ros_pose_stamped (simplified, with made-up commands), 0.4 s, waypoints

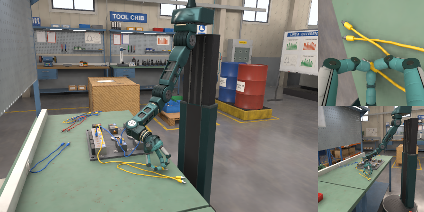R 476 189 870, -6 54 -84, 10 -84 -54, 11, tips 0 -11 136, 13 8 139, -13 7 138. Base. Camera 1268 820 1414, -74 -63 -24, -65 76 2
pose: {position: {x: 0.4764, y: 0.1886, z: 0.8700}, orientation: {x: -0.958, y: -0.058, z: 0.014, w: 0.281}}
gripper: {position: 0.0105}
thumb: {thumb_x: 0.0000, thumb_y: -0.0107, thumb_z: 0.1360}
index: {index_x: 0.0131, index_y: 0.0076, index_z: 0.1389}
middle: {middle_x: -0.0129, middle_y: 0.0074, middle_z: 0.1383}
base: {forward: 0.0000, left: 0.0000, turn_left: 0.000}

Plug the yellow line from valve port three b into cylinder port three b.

pose: {position: {x: 0.4762, y: 0.1852, z: 0.9179}, orientation: {x: -0.963, y: -0.138, z: -0.073, w: 0.220}}
gripper: {position: 0.0000}
thumb: {thumb_x: 0.0000, thumb_y: -0.0110, thumb_z: 0.1361}
index: {index_x: 0.0065, index_y: 0.0035, index_z: 0.1349}
middle: {middle_x: -0.0052, middle_y: 0.0034, middle_z: 0.1327}
